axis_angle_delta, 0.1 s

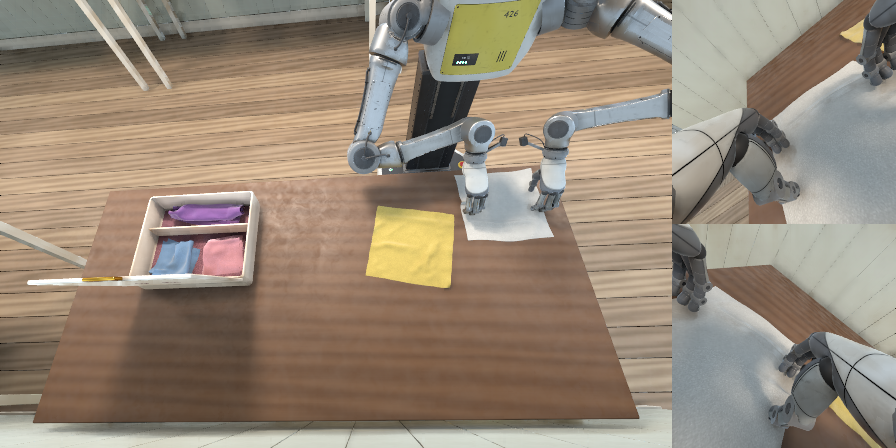R 454 -12 19, 2 1 -100, 100 -1 1, 53, tips 13 17 134, 25 85 135, 7 86 135, -11 86 132. L 456 183 19, 1 0 -100, -100 0 -1, 54, tips 13 -16 134, 25 -86 136, 6 -86 136, -12 -86 132. Base. Camera 996 -382 999, -44 -7 -89, 2 100 -9

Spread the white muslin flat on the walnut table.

right position: 0.0 0.0 -0.2; thumb: 0.0 0.0 0.0; index: 0.0 0.0 0.0; middle: 0.0 -0.1 0.0; ring: 0.0 0.0 0.0
left position: 0.0 0.0 -0.1; gripper: 5.4; thumb: 0.0 0.0 0.0; index: 0.0 0.0 0.0; middle: 0.0 0.1 0.0; ring: 0.0 0.0 0.0
